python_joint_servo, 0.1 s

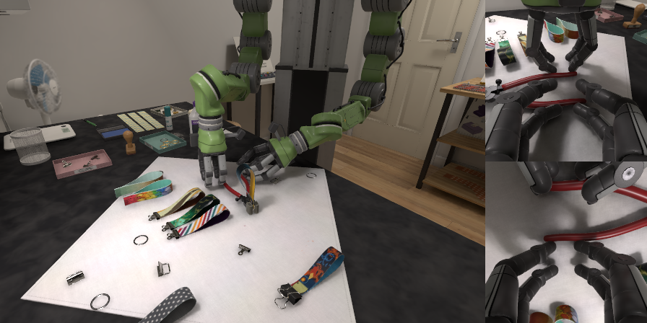R joints 0 -18 64 57 45 -129 11, 484 -205 22, 1 -2 -100, 82 57 0, 22, tips 18 -20 147, 18 18 146, -18 19 147, -18 -19 147. L joints -25 -28 36 83 66 -56 45, 434 -125 33, 37 -81 -46, -91 -42 1, 22, tips 18 19 146, 18 -19 147, -18 -13 143, -18 18 146. Torso joints 661. Base. Camera 1100 56 414, -86 -24 -46, -27 96 0
right.servo_j([0.007, -0.306, 1.112, 1.003, 0.794, -2.257, 0.197])
right.gripper.move(0.022)
right.move_thumb(0.018, -0.020, 0.147)
right.move_index(0.018, 0.018, 0.146)
right.move_middle(-0.018, 0.019, 0.147)
right.move_ring(-0.018, -0.019, 0.147)
left.servo_j([-0.429, -0.491, 0.634, 1.449, 1.152, -0.985, 0.785])
left.gripper.move(0.022)
left.move_thumb(0.018, 0.019, 0.146)
left.move_index(0.018, -0.019, 0.147)
left.move_middle(-0.018, -0.013, 0.143)
left.move_ring(-0.018, 0.018, 0.146)
torso.move(0.661)
base.move(0.000, 0.000, 0.000)

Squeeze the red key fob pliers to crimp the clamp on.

right.servo_j([0.010, -0.289, 1.108, 0.978, 0.816, -2.259, 0.204])
right.gripper.move(0.024)
right.move_thumb(0.023, -0.014, 0.145)
right.move_index(0.018, 0.026, 0.148)
left.servo_j([-0.431, -0.469, 0.611, 1.437, 1.201, -0.962, 0.727])
left.move_thumb(0.018, 0.018, 0.146)
left.move_middle(-0.018, -0.043, 0.151)
